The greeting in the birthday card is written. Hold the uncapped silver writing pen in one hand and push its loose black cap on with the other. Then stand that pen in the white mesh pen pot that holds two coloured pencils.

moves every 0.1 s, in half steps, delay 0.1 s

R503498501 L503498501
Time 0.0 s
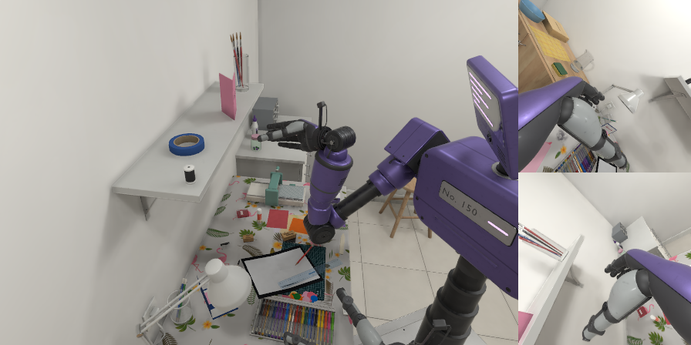C533 R503654567403520517521524595168t526482716i537682718m507683719r478684713l451681680e563750529 L534708387441504581579482558168t526518716i537318718m507317719r478316713l451319680e693784336

Li499500500m500503500
Li496500500m500534497r500518502l500504502
Li493500499m501577474r501572489l503539511
Li492500499m503593433r503602448l510593492
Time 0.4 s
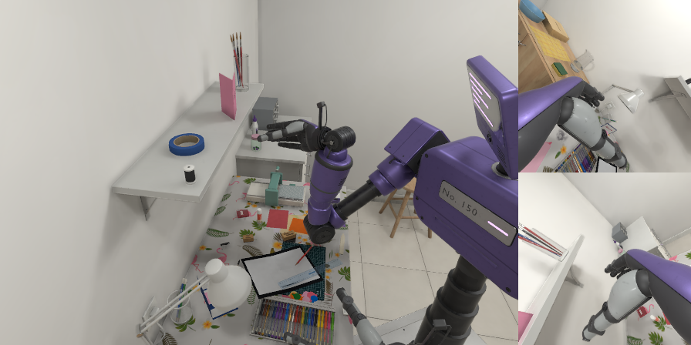C533 R503654567403520517521524595168t526482716i537682718m507683719r478684713l451681680e563750529 L534708387441504581579482558163t526518716i534318718m507341718r478329714l451323682e693784336

Li494499499m503565426r504585407l513604443
Lm503526449r503537421l509564421
Li499500500r501506460l502516440
Lm501501490l500499478
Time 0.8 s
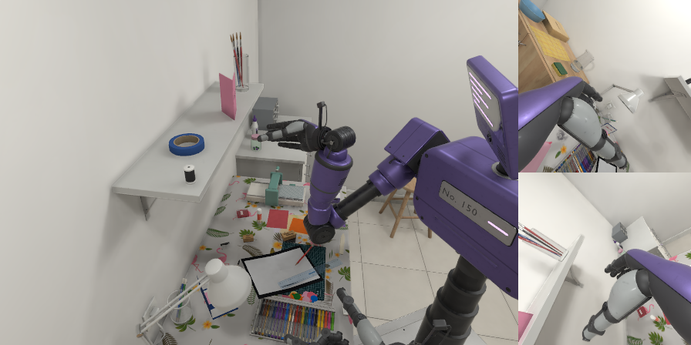C533 R503654567403520517521524595168t526482716i537682718m507683719r478684713l451681680e563750529 L534708387442504581579482558122t526519716i527317717m511424639r482430621l463435620e693784336

Lm500500492r501499497l500497493
Ll501498495
Ri499500500m500497500 Lr500500499l501500497
Ri496500500m500466497r500482502l500496502 Ll501500498
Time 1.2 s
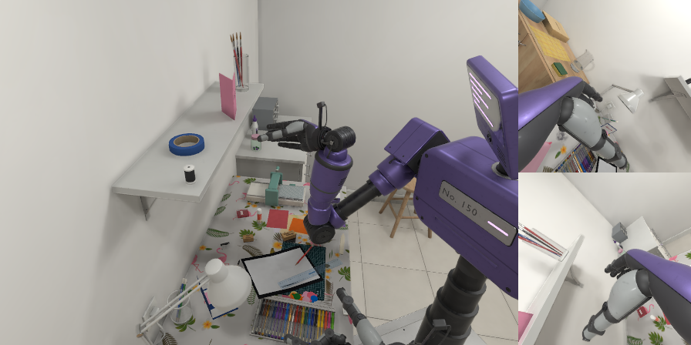C533 R503654567403520517521524595168t526482716i537682718m507683719r478684713l451681680e563750529 L534708387441504581579482558122t526519716i527317717m511424630r483429616l462431606e693784336

Ri493500499m501423474r501428488l503461511
Ri492500499m503407433r503398448l510407492
Ri494501499m503435426r504416408l513396443
Rm503474449r503463422l508436421
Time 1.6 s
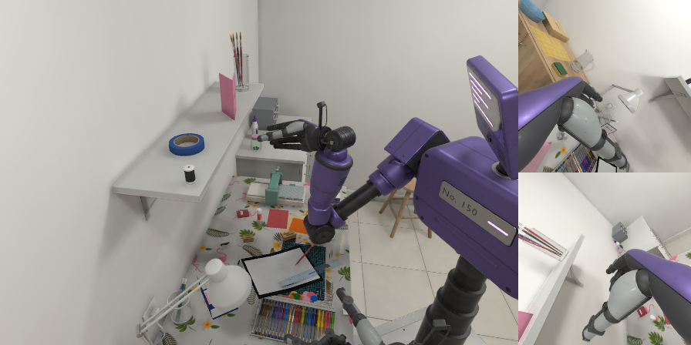C533 R503654567403520516521524595127t526481716i529682717m509588670r479588678l457605683e563750529 L534708387441504581579482558122t526519716i527317717m511424630r483430616l463431605e693784336

Ri499500500r501494460l502484440
R503498501m501499490l500501478
Rm500500492r501500497l502499494
Rl501500497
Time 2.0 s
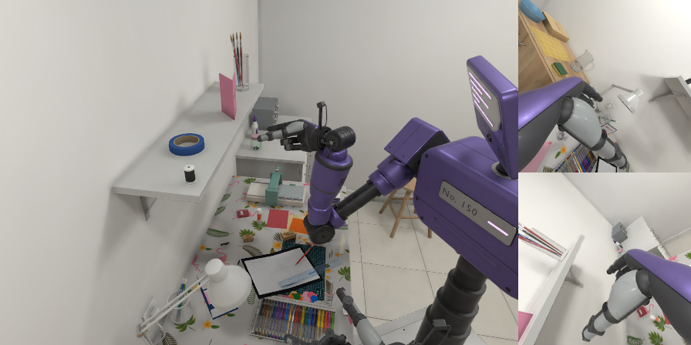C533 R503654567403520517521524595122t526481716i527683717m511576634r482570618l462567609e563750528 L534708388441504581579482558122t526519716i527317717m511424630r483430616l463431605e693784336

Rt500501500i500496501r500500498l500502495 Lt500499500i500504501
R499488496499500503500t500509501i500484502e511508475 L504498501499500503500t500491501i500516502
R494476487498498507500t500513502i500482502e511502442 L505498503495498506500t500487502i500518502
R492456475497498511500t500516501i500486501l501500500e506492433 L509498501495498510500t500484501i500514501
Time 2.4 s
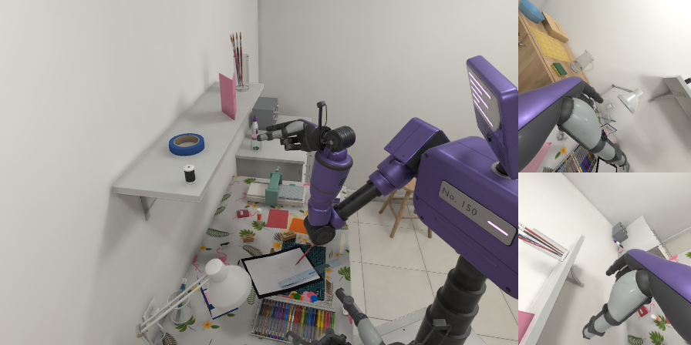C533 R502653567403519516520525595110t527487717i527671719m511576630r483570615l462568604e563749527 L534708388441505581579483559110t527513717i527330719m511424630r483430616l463431605e694784336

R495440466495498518500t500513500i500488500l501500500 L511500503494498513500t500487500i500512500
R502426460493496525500t500510500i500489500 L512498505491496518500t500490500i500511500
R508418453493494530500t500511500i500489500 L514500504490496520500t499489500i499511500
R514414451491492532500t500512500i500488500 L516500505488494521500t499488500i499512500
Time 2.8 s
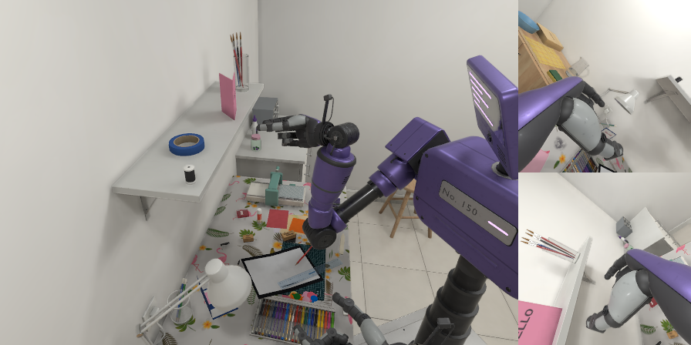C533 R501639558401506513514531594085t526504718i527654720m511576630r483570615l463568604e560743515 L536708388439504579579496561085t527496718i527346720m511424630r483430616l463431605e699785337

R516412453491492532500t500510500i500489500e496482468 L516500505486494521500t500490500i500511500
R515414453491492532500t500510500i500489500e498486473 L517502507486494521500t500490500i500511500
R510414453491490532500t500510500i500488500e492488494 L515504508486494521500t500490500i500512500
R511414450492490534500t500510500i500488498e494494502 L513506508485494519500t500490500i500512497
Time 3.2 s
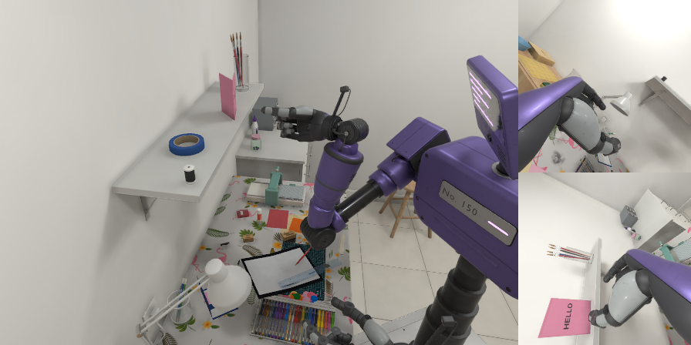C533 R503619547402484508501540592064t527518718i527640720m511576630r483570615l463568604e557734505 L539708389435503576576516564064t526482718i526360720m511424630r483430616l463431605e708786339

R519416454494492535500t500510500i500488490e501500496 L514508510485494517500t500490500i500513489
R530420455494490535500t500510500i501489483e509510489 L514510510483494518500t500490500i501511483
R540424456495490537500t500510495i502489482e512516492 L510514512482494516500t500490495i502511483
R547424458496490539500t500510489i502490489e514520498 L509512514481496514500t501490489i503510490
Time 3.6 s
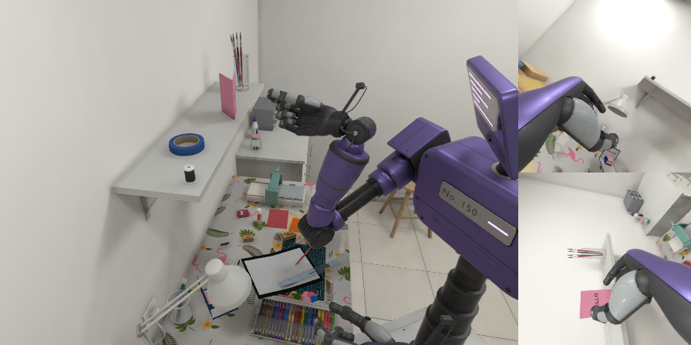C533 R508600537408461505486544589042t527531718i528622705m511576630r483570615l463568604e554728502 L541711390431504572569536564042t526469718i527378705m511424630r483430616l463431605e715787341

R547428458496492539500t501510484i501490496e501516523 L507516517478496511500t502490483i502510496
R545426456496492539500t500504490e480504561 L505516515478496511500t502492483
R543428457498492539500t501505492i501494500e478498568 L504518518478498509500t501489489i500505500
R544428459499490538500t502510493i501495500e472492578 L500518521475500508500t501491495
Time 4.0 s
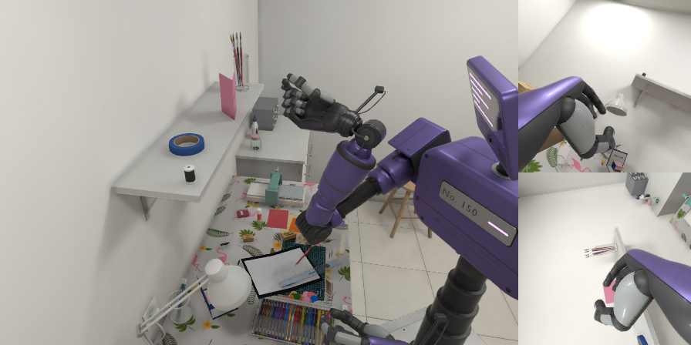C533 R519583527422437505470543585026t527542702i529612698m511576629r483570615l463568604e552725503 L541715393428509568562552559023t528456698i530389698m511424630r483430616l463431605e718787341

R545430456499488538500t502511494e470488589 L500518519475500506500t501492499
R541432458501490537500t501508497e468478596 L498518520475500506500t501495499i500501499
R539432458503490537500t500505499e478488576 L497516522475500506500t499505502i500503498m500499500r500500499l500500499
R537432452504490539500t500505500e490500549 L495516523475502506500t500498500i500501499m500499501r500499500
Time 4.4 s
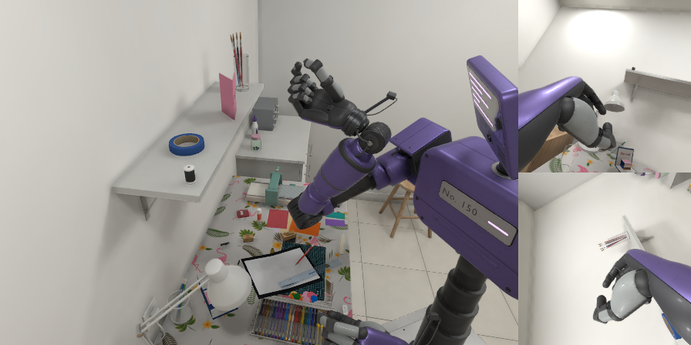C533 R529567517442419503455535582013t529553696i530608699m511576629r483570615l463568604e544716516 L541719397426519565558566547014t529447695i530390698m511424629r483430616l463431605e718786335

R536432447506488538500t500505499i500498498m500501499r500501499l500500499e495506537 L494510521475502508500r500499500
R527436439510488537500t500506499i500495498m500500495r500501496l501501496e497506537 L492510521475504508500
R519438435512488536500t500499500i500499500m500500501r500500501l501500500e495504544 L492508521476504510500
R513450429517486532500t500499500i500498500m500500499r500500499l501500499e495508556 L492504519476504512500
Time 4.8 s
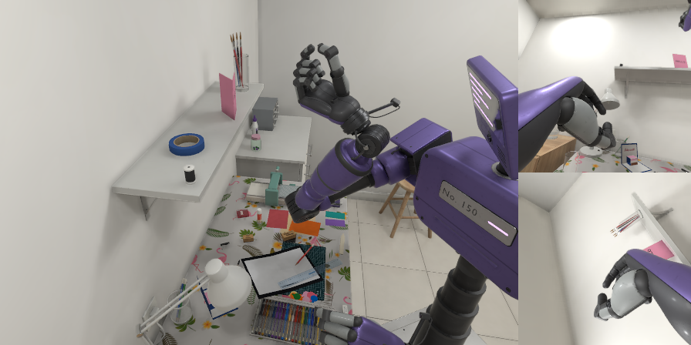C533 R537551505466406498441520578005t529559695i531605697m511576626r483571613l463569602e541711519 L538723402425526561554577533013t529446696i530390698m511424630r483429616l462431604e714783329

R507468431524486528500i499503501m500501504r500500503l500499502 L492500519478502511500
R500490435530484522500l500500501 L492498521479502513500
R494510443533484519500 L490494522478504516500
R491530451538486513500 L492492519480502515500
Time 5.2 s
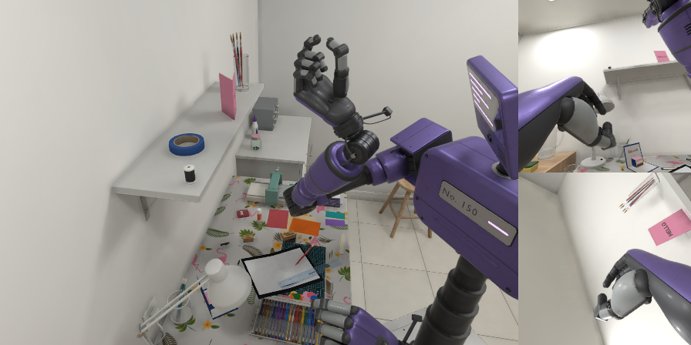C533 R539545488486403482431496572009t529557695i530608698m511576630r483570616l463568604e539711528 L536723406423529557546587518012t529446696i530390698m511424630r483429616l462431604e709781323

R483548461540486506500e520542649 L491490518482502516500
R481560474539488502500e528536659 L493488519481502519500m499500500
R481564479540490500500 L492486515481502519500
R479568479540490500500i501499500m499500500 L492486515483502520500
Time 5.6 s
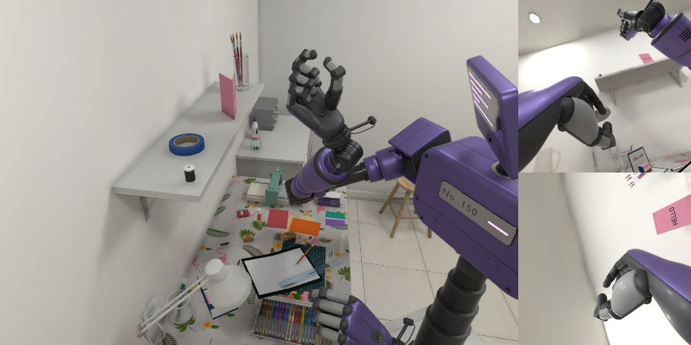C533 R536556478494410457425475561009t529557695i530608698m511576630r483570616l463568604e542718554 L533721409419527553533594504012t529445696i530390698m511424630r483429616l462431604e703779320

R477574486539490498500 L494486514485500519500i501500500
R472580492539490498500 L492484515485500519500
R473580494539490498500 L494482513485500519500
R471580495539490496500 L493484511486500517500
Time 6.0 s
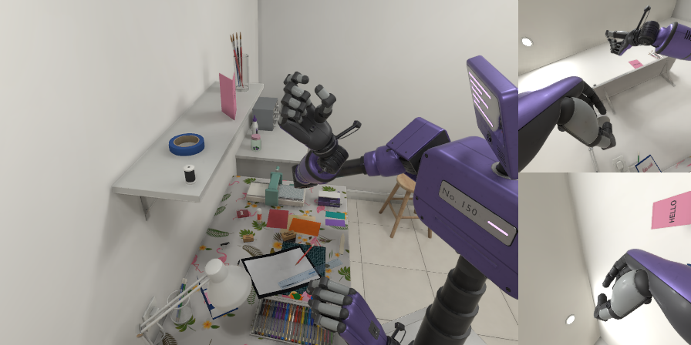C533 R530573473499425434420461545009t529557695i531608698m510576630r483570616l463568604e552720587 L531718412415520549518598491012t529445696i531390698m510424630r483429616l462431604e699778320

R472584496539492496500 L495488510490498514500
R469588501539492496500 L497486511492498513500
R468590504539492496500 L499490509491500511500i499500500
R476566503529494497500 L499494504494500508500
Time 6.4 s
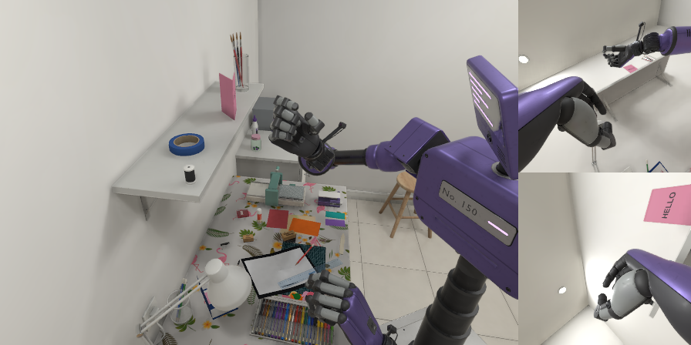C533 R524593470504446416416453526009t529557695i531608698m510576630r483570616l463568604e567713617 L529715414413514547507598483012t529445696i531390698m510424630r483429616l462431604e695778322

R490530503 L500496500
hold
hold
R503498501502502499500
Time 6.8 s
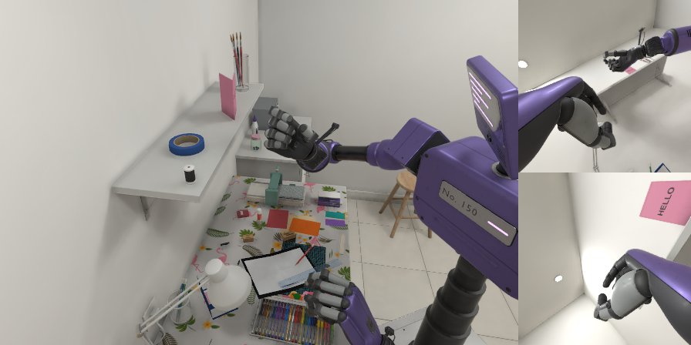C533 R522600470506453412415452520009t529557695i531608698m510576630r483570616l463568604e575709627 L529714414412513547505598482012t529445696i531390698m510424630r483429616l462431604e694778322

hold
L503498501
L505498503
hold
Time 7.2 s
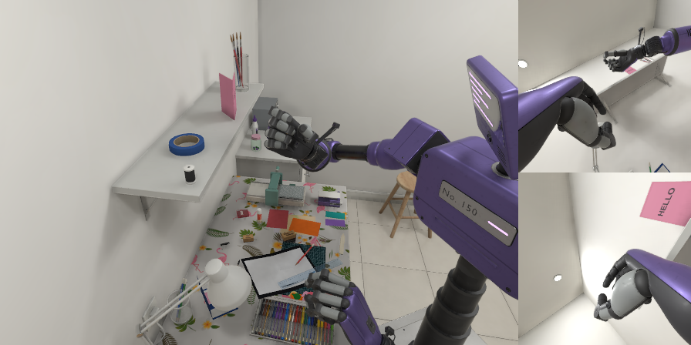C533 R521600470505454411415452520009t529557695i531608698m510576630r483570616l463568604e575708627 L529714414413513547505598482012t529445696i531390698m510424630r483429616l462431604e694778322

hold
R501502502502500499500 Li501500500
R490534501515496500500 L501496502499500503500
R477568501527492500500 L501494504497500503500
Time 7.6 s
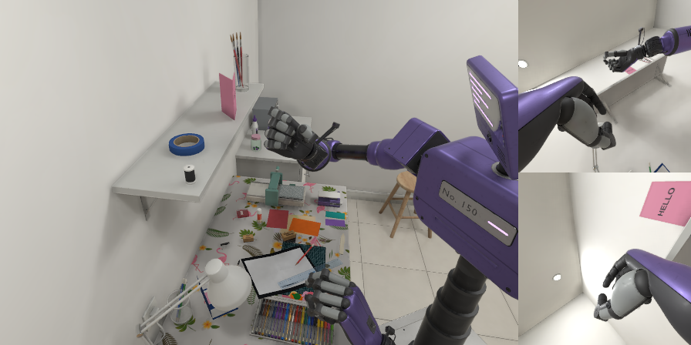C533 R521602470505456411415451519009t529557695i531608698m510576630r483570616l463568604e575707628 L529714414413513547505598482012t529445696i531390698m510424630r483429616l462431604e694778322

R466588506533490498500 L501494504497500503500
R465594509534490495500
R469592508535490497500 Li499500500
R469590508535492497500 L503498501m501500500
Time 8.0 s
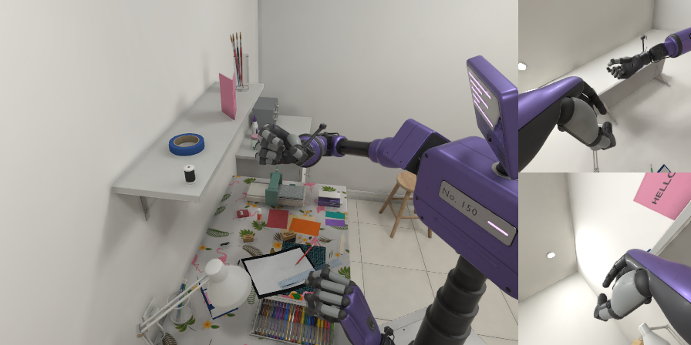C533 R514622469512478403413451500009t529557695i531608698m510576630r483570616l463568604e585704637 L529713414412512546503598480012t529445696i532390698m510424630r483429616l462431604e694778322

R467592508535494497500 Li499500500
R467590508533494498500 Li499500500
R470588510533496498500e490476503
R468588512533498498500e487458506
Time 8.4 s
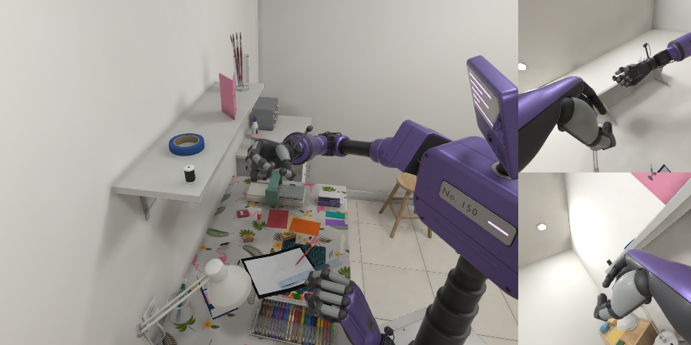C533 R507644470519502402413455482009t529557695i531608698m510576630r483570616l463568604e589705640 L529713415412512546503598480012t529445696i530390698m511424630r483429616l462431604e694778322

R471588514533498498500e484458503
R471588514533498498500
R469590514535498499500
R469590514535500499500
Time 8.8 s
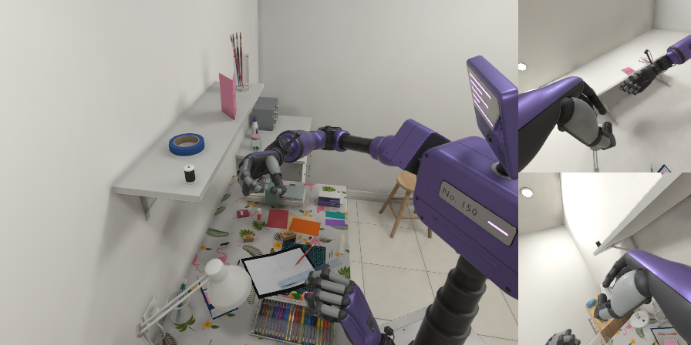C533 R500666472523525406413462469009t529557695i531608698m510576630r483570616l463568604e588697642 L529713415412512546503598480012t529445696i530390698m511424630r483429616l462431604e694778322

R470588518535504499500
R473588519535506499500
R473586519536508501500
R472588517536508501500
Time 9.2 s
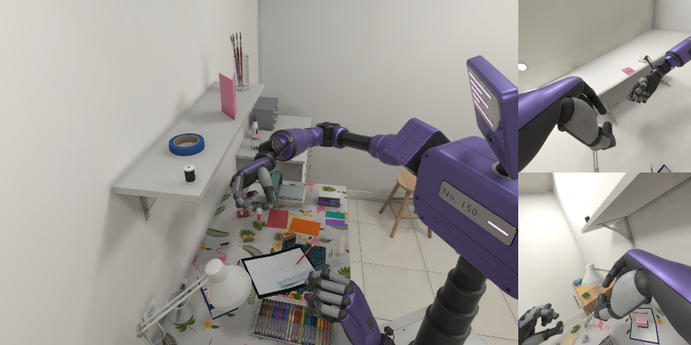C533 R493687476524547415412473461009t529557695i531608698m510576630r483570616l463568604e586692642 L529713415412512546503598480012t529445696i530390698m511424630r483429616l462431604e694778322

R473584519536510501500e465496475
R474582519536512501500
R475576521537516503500
R477576520537518503500
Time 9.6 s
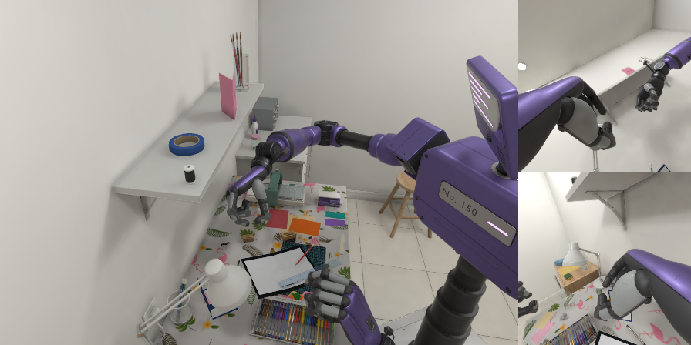C533 R487708481520567428409485461009t529557695i531608698m510576630r483570616l463568604e583688640 L529713415412512546503598480012t529445696i530390698m511424630r483429616l462431604e694778322

R478572517537518503500
R480570517536516501500
R482564516534518502500
R484560516532520502500
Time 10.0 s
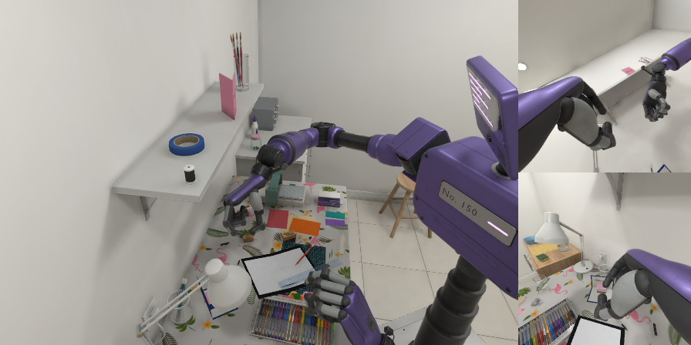C533 R481726487512583446405495470009t529557695i531608698m510576630r483570616l463568604e578689637 L529713414412512546503598480012t529445696i530390698m511424630r483429616l462431604e694778322

R484556516532522502500
R484556516532522502500
R485554513532520502500e445526438
R487552512532520500500
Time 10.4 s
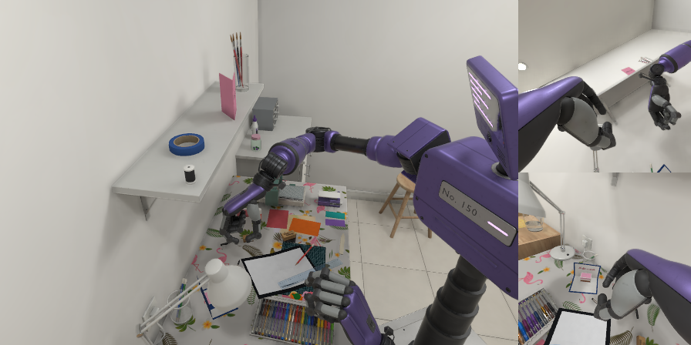C533 R476740492504593464401499486009t529557695i531608698m510576630r483570616l463568604e572692630 L529713414412512546503598480012t529445696i530390698m511424630r483429616l462431604e694778322

R485548513530522501500
R485548513529524499500
R487546512529524499500
R487548512529522499500
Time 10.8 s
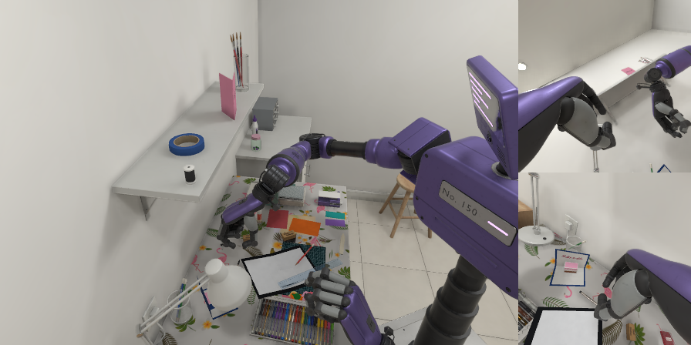C533 R472752497501599484400502505009t529557695i531608698m510576630r483570616l463568604e563696620 L529713415412512546503598480012t529445696i530390698m511424630r483429616l462431604e694778322

R488558510525518500500
R493570504519514500500e468532439
R498572501
R501562497
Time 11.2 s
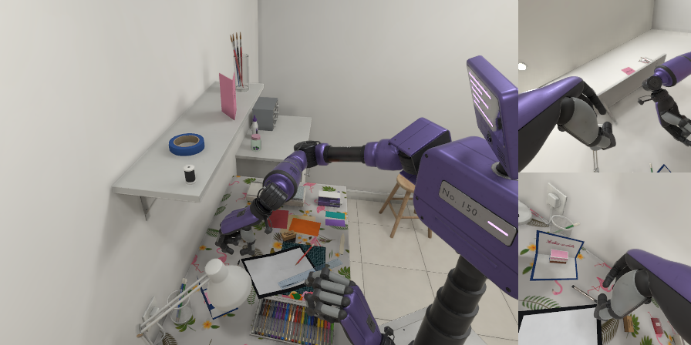C533 R469766501501600499402501518009t529557695i531608698m510576630r483570616l463568604e556702609 L529714415412512546503598480012t529445696i530390698m511424630r483429616l462431604e694778322

R503546497501500502500
R505532494
R505516494
hold
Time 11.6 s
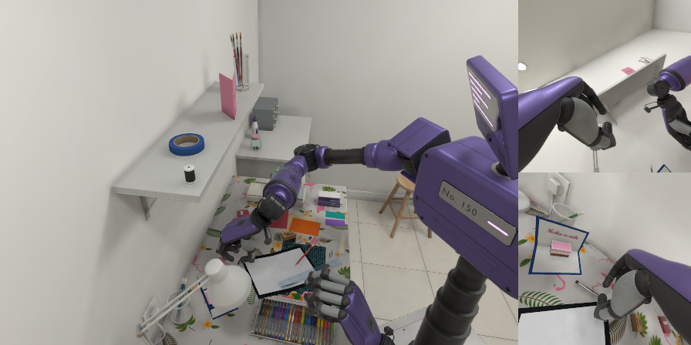C533 R469776501501600500402501519009t529557695i531608698m510576630r483570616l463568604e557706607 L529713414412512546503598480012t529445696i530390698m511424630r483429616l462431604e694778322

L503498501
hold
hold
hold
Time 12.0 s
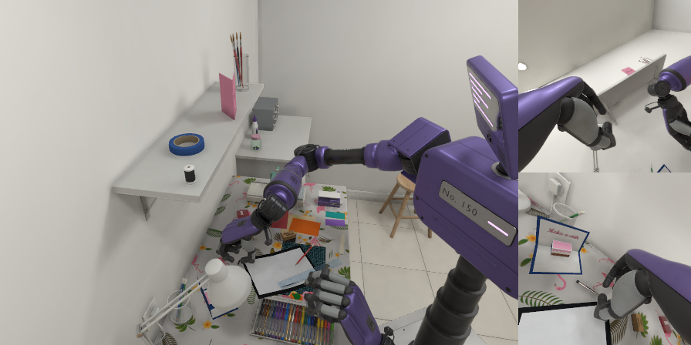C533 R469776501500600500402500519009t529557695i531608698m510576630r483570616l463568604e557706607 L529714414412512546503598480012t529445696i530390698m511424630r483429616l462431604e694778322

R503496501
hold
hold
R502496499
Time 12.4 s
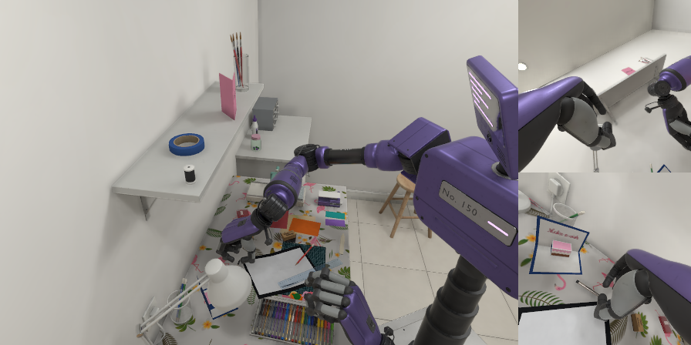C533 R469775501500600500402500519009t529557695i531608698m510576630r483570616l463568604e557706607 L529713414412512546503598480012t529445696i530390698m511424630r483429616l462431604e694778322

hold
hold
R503516503
R503532503
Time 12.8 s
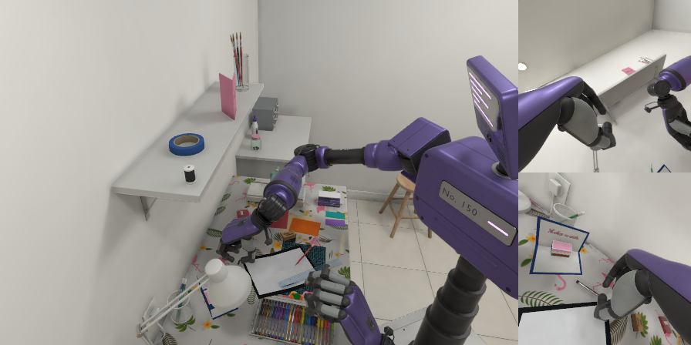C533 R469775501500600500402500519009t529557695i531608698m510576630r483570616l463568604e557706607 L529713414412512546503598480012t529445696i530390698m511424630r483429616l462431604e694778322

R503538503
R503530501500500500500
R503522501e492510482
R503516501
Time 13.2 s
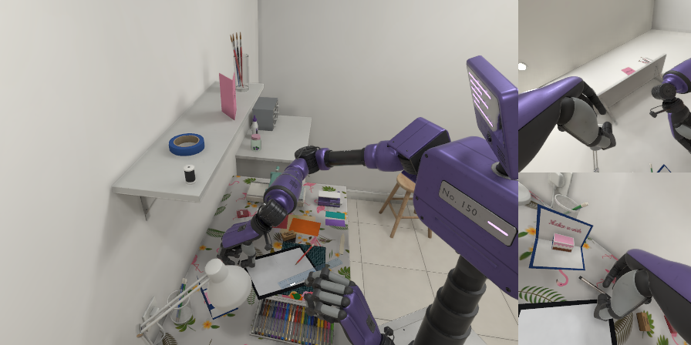C533 R470783501501600500402501518009t529557695i531608698m510576630r483570616l463568604e558709607 L529713414412512546503598480012t529445696i530390698m511424630r483429616l462431604e694778322

R503508501
R503502501t500500501
hold
Rt500499501
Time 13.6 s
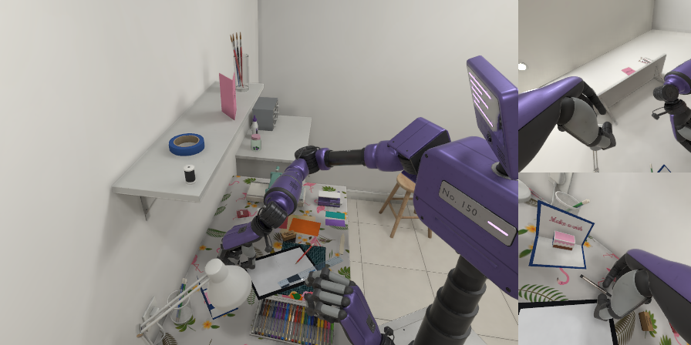C533 R470785501500600500402500518008t529557695i531608698m510576630r483570616l463568604e558709607 L529713414412512546503598480012t529445696i530390698m511424630r483429616l462431604e694778322

hold
hold
R503502501
R503506501
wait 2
R501506502t500504500i501494499
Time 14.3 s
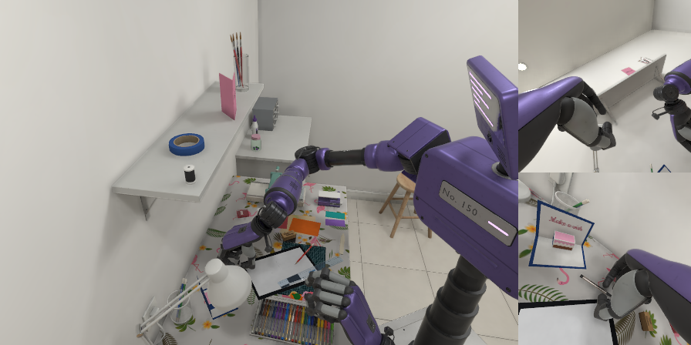C533 R470785501500600500402500518009t529557695i531608698m510576630r483570616l463568604e558709607 L529713414412512546503598480012t529445696i530390698m511424630r483429616l462431604e694778322

Ri501495500
R498506501i501495500
Ri500495500
Rt500502500i500495500
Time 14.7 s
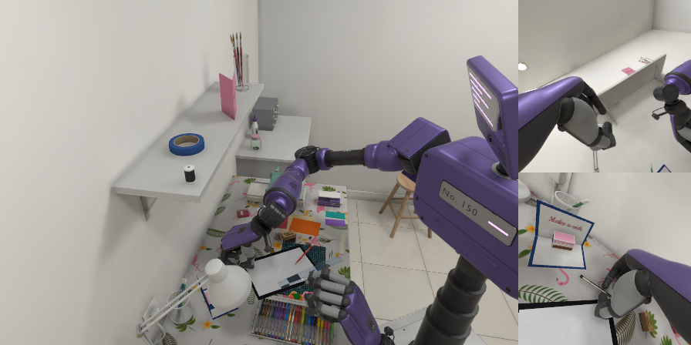C533 R469785501500600500402500518002t529561695i532602698m510576630r483570616l463568604e558709607 L529713414412512546503598480012t529445696i530390698m511424630r483429616l462431604e694778322

Rt500502501
Rt500503501i500496501
Rt500504501i500496501
R503504501t500504500i501496500
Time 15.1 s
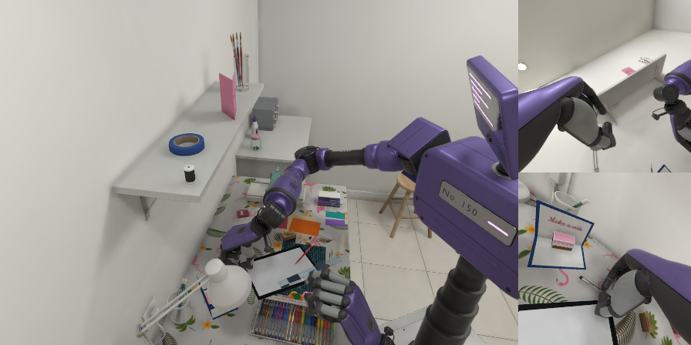C533 R469785501500600500402500519000t530564696i532597698m510576630r483570616l463568604e558709607 L529713414412512546503598480012t529445696i530390698m511424630r483429616l462431604e694778322

Rt500505499i501496500
Rt500500499i499500500
Rt500502499i499498499m500500498r500500497l501500498
Rm500499494r500500495l501501495
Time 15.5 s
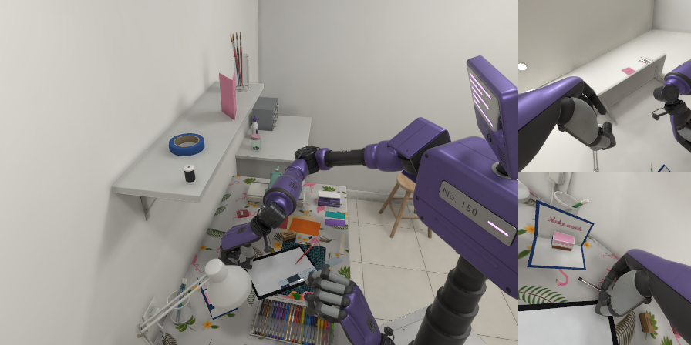C533 R469785501500600500402500519000t529566696i533594698m510576630r483570616l463568604e558709607 L529713414412512546503598480012t529445696i530390698m511424630r483429616l462431604e694778322

Rt501503499i500497499m501499494r500500495
Rm501500494r500500495l501501496
R501494502t500503499m500500494r500501495l501501496
R497486503m500500494r500501495l501501496
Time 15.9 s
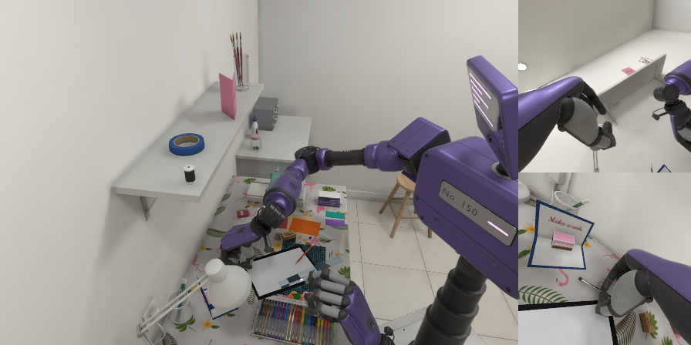C533 R469786501500600500402500518000t529566695i532594697m511576622r483570609l463570598e558709607 L529713414412512546503598480012t529445696i530390698m511424630r483429616l462431604e694778322

R492478502m500500495r500501495l500501496
R488472502m500501495r499501495l500501496
R492464502
R501454502t501504499m500502497r499502497l500501498
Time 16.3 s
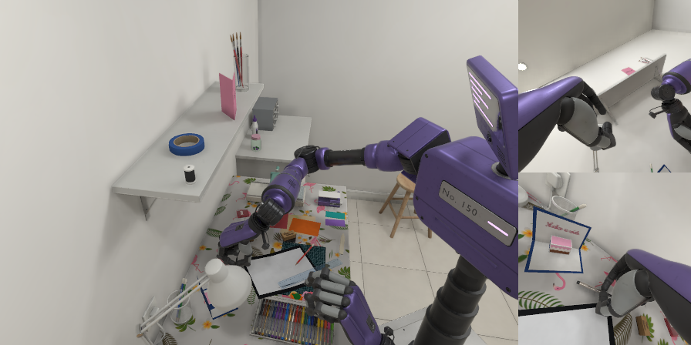C533 R467781501500600500402500518000t529567695i532594698m511576615r483571603l462571593e558708607 L529713414412512546503598480012t529445696i530390698m511424630r483429616l462431604e694778322

R508436499
R515420500497500499500e484474490
R538422501487500494500i500497499r500502499
R564436505477498488500
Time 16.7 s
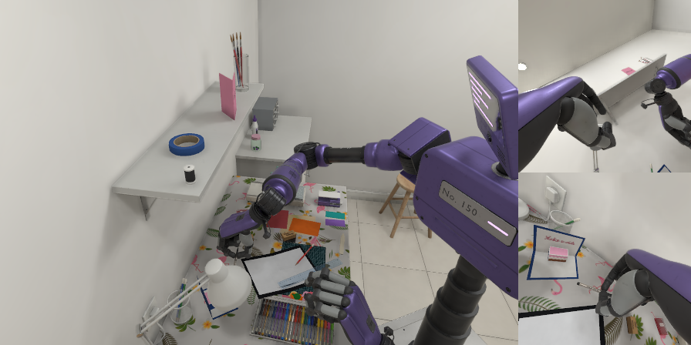C533 R469767501500600498402501519000t529567696i532594698m511578613r482573601l462572592e557703608 L529713414412512546503598480012t529445696i530390698m511424630r483429616l462431604e694778322

R579456504470498484500
R578470502469496481500
R576478495470494478500
R570478488471494476500
